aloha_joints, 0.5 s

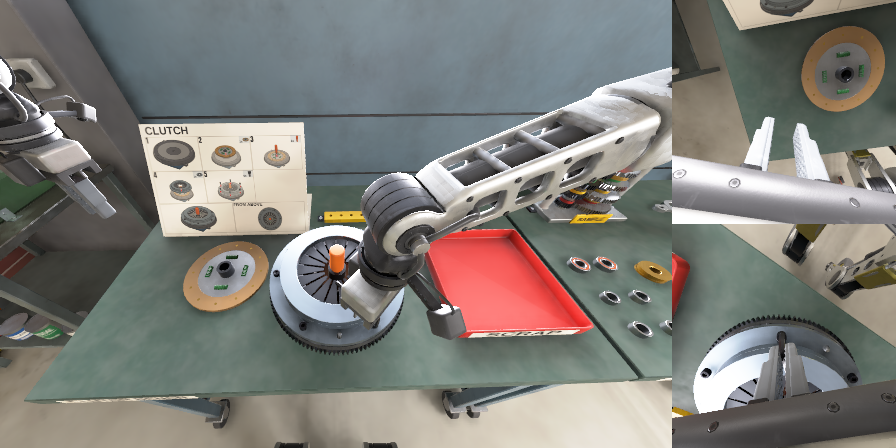R joints 105 25 -109 131 -87 72 -124, 275 -59 139, -1 0 -100, -74 68 0, 5. L joints 86 73 -72 95 -90 105 1, 419 419 231, -1 0 -100, -34 -94 0, 24. Torso joints 464. Base. Head 0 45. Camera 121 0 490, 71 0 -71, 0 -100 0
[1.503, 1.280, -1.254, 1.652, -1.565, 1.829, 0.018, 0.22, 1.841, 0.436, -1.897, 2.285, -1.512, 1.253, -2.171, 0.05, 0.464, 0.000, 0.000, 0.000, 0.001, 0.786]

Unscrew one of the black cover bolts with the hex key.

[1.503, 1.279, -1.254, 1.651, -1.565, 1.830, 0.018, 0.22, 1.835, 0.435, -1.895, 2.289, -1.522, 1.257, -2.283, 0.00, 0.464, 0.000, 0.000, 0.000, 0.001, 0.786]
